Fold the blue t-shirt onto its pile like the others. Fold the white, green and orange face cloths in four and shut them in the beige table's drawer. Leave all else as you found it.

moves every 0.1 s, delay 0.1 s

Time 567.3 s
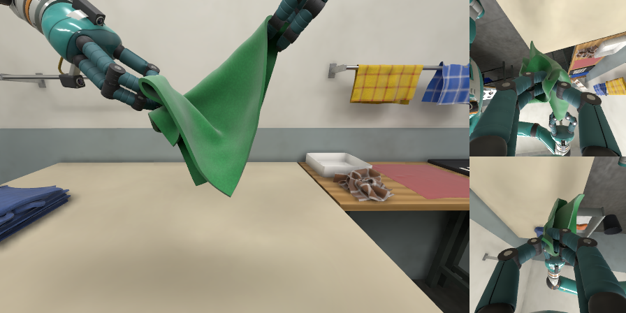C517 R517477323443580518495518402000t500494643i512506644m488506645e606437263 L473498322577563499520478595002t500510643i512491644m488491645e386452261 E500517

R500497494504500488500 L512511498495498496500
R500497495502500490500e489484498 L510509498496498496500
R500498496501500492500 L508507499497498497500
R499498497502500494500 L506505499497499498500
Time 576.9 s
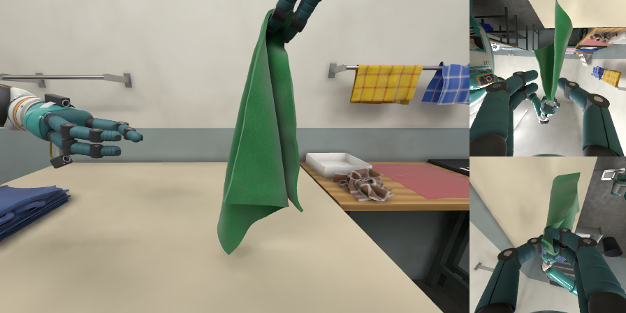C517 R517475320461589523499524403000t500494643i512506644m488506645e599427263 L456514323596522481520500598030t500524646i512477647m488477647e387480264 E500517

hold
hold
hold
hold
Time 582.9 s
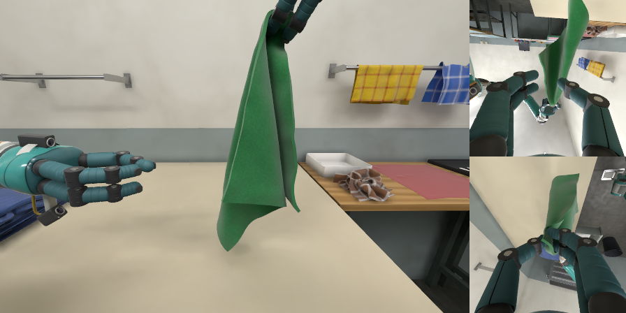C517 R517475320461589523499524403000t500494643i512506644m488506645e599427263 L469523307600508506494499600029t500524646i512478647m488478647e374485247 E500517

L517508491500491495500
L518506495500493497500
L520506497
L521506498500499499500
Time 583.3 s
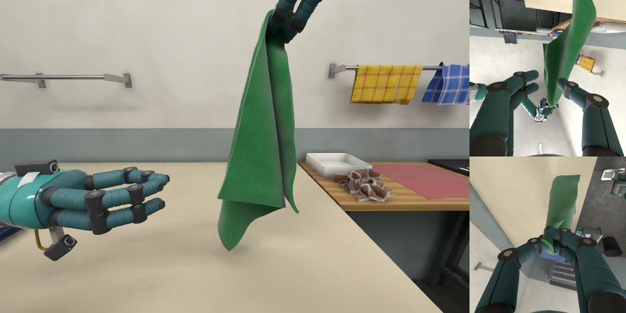C517 R517475320461589523499524403000t500494643i512506644m488506645e599427263 L476526303598501519481500598028t500523646i512478647m488478647e373494242 E500517

L518504499
L514502499
L511501500
L508501500
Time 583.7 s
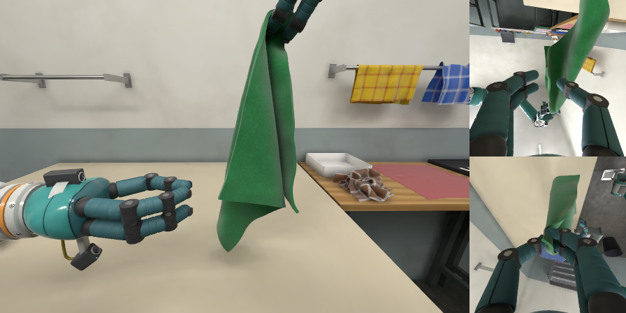C517 R517475320461589523499524403000t500494643i512506644m488506645e599427263 L484528303598500520480500598028t500523646i512478647m488478647e376499245 E500517

hold
hold
hold
L503500500
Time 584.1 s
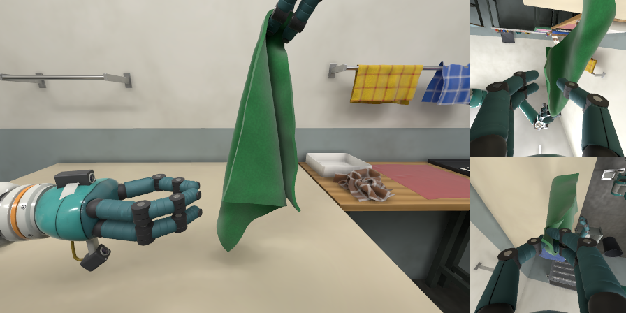C517 R517475320461589523499524403000t500494643i512506644m488506645e599427263 L486528303598500520480500598028t500523646i512478647m488478647e377500245 E500517

L506500501m500501500
L510500502
L512500502
L513500502
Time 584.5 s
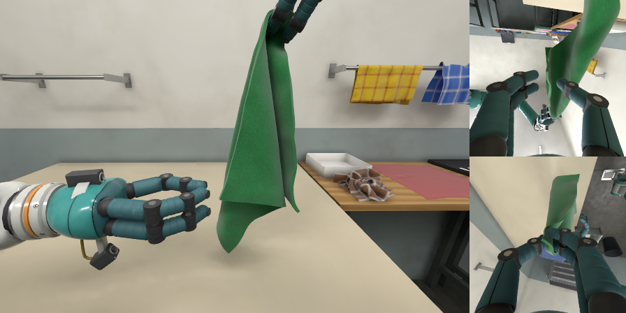C517 R517475320461589523499524403000t500494643i512506644m488506645e599427263 L489528303598500520480500598028t500523646i512478647m488478647e379501247 E500517

L513500502i500501500
L514500503
L514500503
L513500502
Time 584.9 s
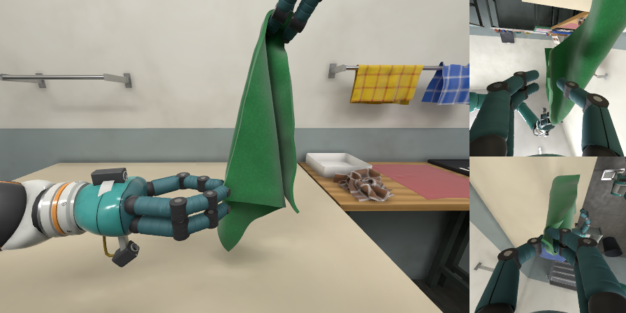C517 R517475320461589523499524403000t500494643i512506644m488506645e599427263 L495528305598500520480500598028t500523646i512478647m488478647e382503250 E500517

L513500502
L511500502
L508500502t500499500m500501500
L506500501
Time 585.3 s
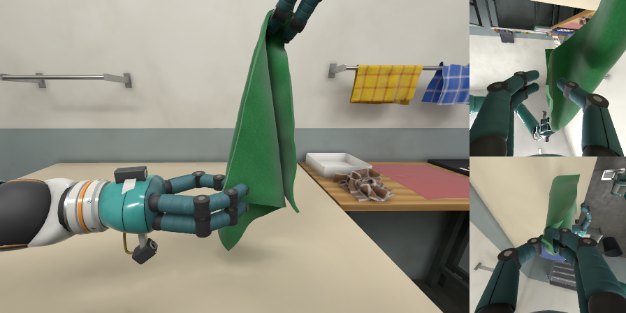C517 R517475320461589523499524403000t500494643i512506644m488506645e599427263 L500528305598500520480500598028t500523646i512479647m488479647e385505252 E500517

L505500500
hold
hold
Lt500497500i500503500m500502500
Lt500495499i500503499m500504499
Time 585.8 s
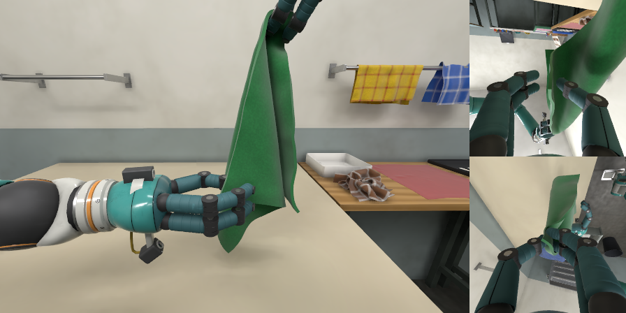C517 R517475320461589523499524403000t500494643i512506644m488506645e599427263 L502528306598500520480500598026t500522646i512479647m488479647e387506253 E500517

Lt500498500i500503500m500502500
Lt500495499i500504499m500504499
Lt500498500i500503500m500502500
Li500501500
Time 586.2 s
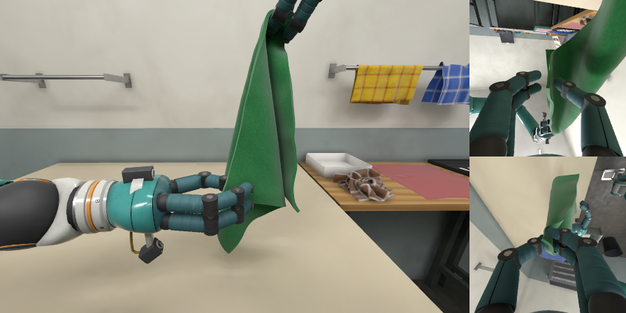C517 R517475320461589523499524403000t500494643i512506644m488506645e599427263 L502528306598500520480500598018t500518645i512483646m488483646e387506253 E500517

Lt500493498i500505499m500506499
Lt500499500i500501500m500501500
Lt500494498i500505499m500505499
Lt500501501i500499501m500500501
Lt500494498i500504499m500505499
Lt500502502i500500501m500499501
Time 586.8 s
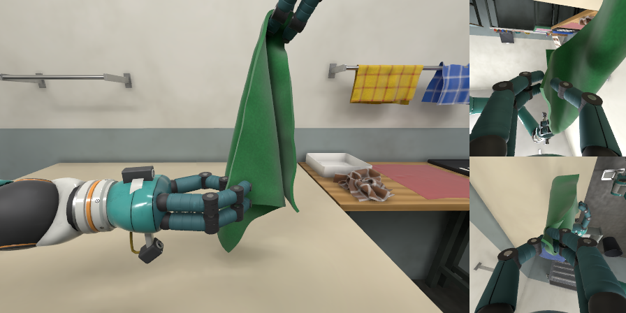C517 R517475320461589523499524403000t500494643i512506644m488506645e599427263 L502528306598500520480500598008t500512644i512486646m488488646e386506253 E500517

Lt500498499i500503499m500503499
Lt500501502i500501501m500501501
Lt500496499i500503499m500503499
Lt500489496i500508497m500509497
Lt500480490i500515493m500516493
Lt500477486i500519491m500519491
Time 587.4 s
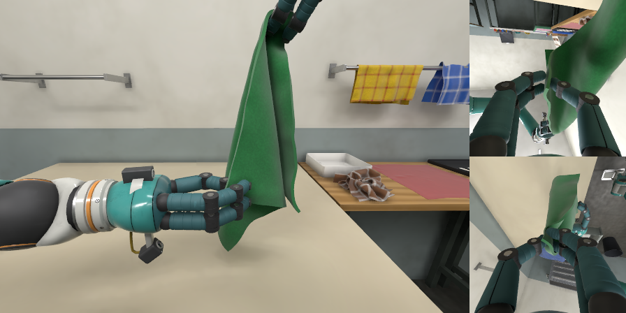C517 R517475320461589523499524403000t500494643i512506644m488506645e599427263 L502528306598500520480500598001t500508644i512490645m488491645e386506253 E500517

Lt500477486i500519491m500518491
Lm500518491
hold
hold
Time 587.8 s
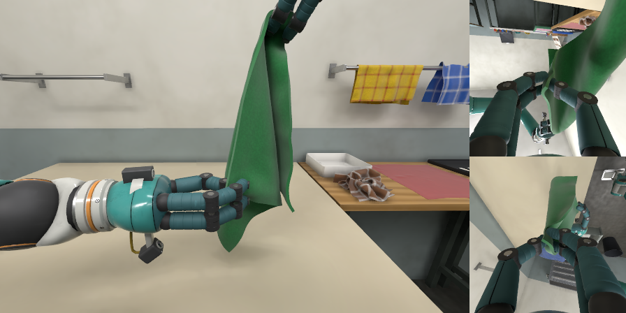C517 R517475320461589523499524403000t500494643i512506644m488506645e599427263 L502528306598500520480500598000t500506643i512493644m488494645e386506253 E500517

hold
hold
hold
hold
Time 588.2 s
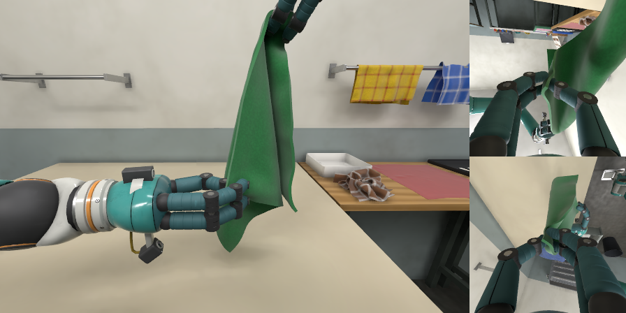C517 R517475320461589523499524403000t500494643i512506644m488506645e599427263 L502528306598500520480500598000t500506643i512493644m488494645e386506253 E500517

hold
hold
hold
hold
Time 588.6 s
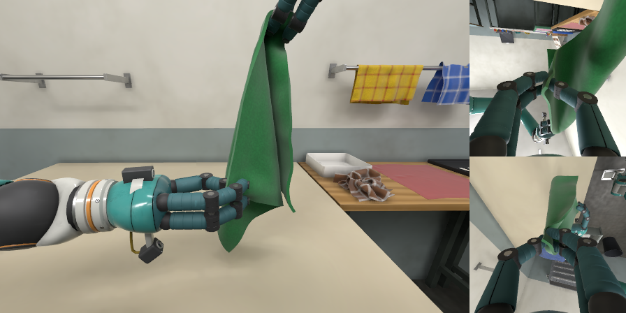C517 R517475320461589523499524403000t500494643i512506644m488506645e599427263 L502528306598500520480500598000t500506643i512493644m488494645e386506253 E500517

hold
hold
hold
R505498498 L501497499500501503500
